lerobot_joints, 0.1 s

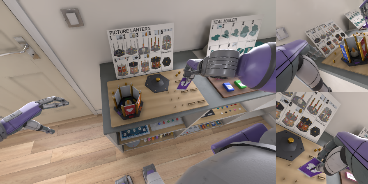R joints 114 95 -124 138 -151 68 -100, 351 -373 1008, 4 -11 -99, 92 -37 8, 0, tips 15 39 124, 24 53 125, 6 53 125, -10 42 57. L joints 3 32 16 119 85 -72 -35, 366 207 993, 12 -45 -88, -67 62 -40, 96, tips 15 12 123, 21 -106 124, 4 -106 125, -13 -107 122. Torso joints 516. Base. Head -21 55. Camera 99 -26 1401, 54 -20 -82, -35 -94 0
{"right_j1.pos": 114.3, "right_j2.pos": 94.7, "right_j3.pos": -123.8, "right_j4.pos": 137.8, "right_j5.pos": -151.1, "right_j6.pos": 68.5, "right_j7.pos": -99.9, "right_grip.pos": 0, "right_thumb_x.pos": 15.0, "right_thumb_y.pos": 38.6, "right_thumb_z.pos": 124.3, "right_index_x.pos": 24.1, "right_index_y.pos": 53.2, "right_index_z.pos": 125.0, "right_middle_x.pos": 5.9, "right_middle_y.pos": 52.7, "right_middle_z.pos": 125.4, "right_ring_x.pos": -10.0, "right_ring_y.pos": 41.5, "right_ring_z.pos": 57.2, "left_j1.pos": 3.4, "left_j2.pos": 32.2, "left_j3.pos": 16.3, "left_j4.pos": 118.8, "left_j5.pos": 84.8, "left_j6.pos": -71.8, "left_j7.pos": -35.2, "left_grip.pos": 100, "left_thumb_x.pos": 15.0, "left_thumb_y.pos": 12.0, "left_thumb_z.pos": 123.1, "left_index_x.pos": 21.1, "left_index_y.pos": -105.7, "left_index_z.pos": 124.2, "left_middle_x.pos": 4.0, "left_middle_y.pos": -106.2, "left_middle_z.pos": 125.3, "left_ring_x.pos": -12.5, "left_ring_y.pos": -106.9, "left_ring_z.pos": 121.5, "t1.pos": 516.0, "forward.pos": 0.0, "left.pos": 0.0, "turn_left.pos": 0.0, "pan.pos": -20.6, "tilt.pos": 54.8}

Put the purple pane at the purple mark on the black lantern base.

{"right_j1.pos": 114.6, "right_j2.pos": 80.1, "right_j3.pos": -121.4, "right_j4.pos": 139.3, "right_j5.pos": -146.4, "right_j6.pos": 82.1, "right_j7.pos": -84.4, "right_grip.pos": 0, "right_thumb_x.pos": 16.1, "right_thumb_y.pos": 54.6, "right_thumb_z.pos": 118.3, "right_index_x.pos": 22.0, "right_index_y.pos": 47.0, "right_index_z.pos": 122.5, "right_middle_x.pos": 5.5, "right_middle_y.pos": 44.6, "right_middle_z.pos": 121.2, "right_ring_x.pos": -10.0, "right_ring_y.pos": 42.3, "right_ring_z.pos": 55.5, "left_j1.pos": 3.5, "left_j2.pos": 32.3, "left_j3.pos": 16.5, "left_j4.pos": 118.9, "left_j5.pos": 84.9, "left_j6.pos": -71.9, "left_j7.pos": -35.1, "left_grip.pos": 100, "left_thumb_x.pos": 15.0, "left_thumb_y.pos": 12.0, "left_thumb_z.pos": 123.1, "left_index_x.pos": 21.1, "left_index_y.pos": -105.7, "left_index_z.pos": 124.2, "left_middle_x.pos": 4.0, "left_middle_y.pos": -106.2, "left_middle_z.pos": 125.3, "left_ring_x.pos": -12.6, "left_ring_y.pos": -106.9, "left_ring_z.pos": 121.5, "t1.pos": 515.1, "forward.pos": 0.0, "left.pos": 0.1, "turn_left.pos": 0.0, "pan.pos": -20.6, "tilt.pos": 54.8}
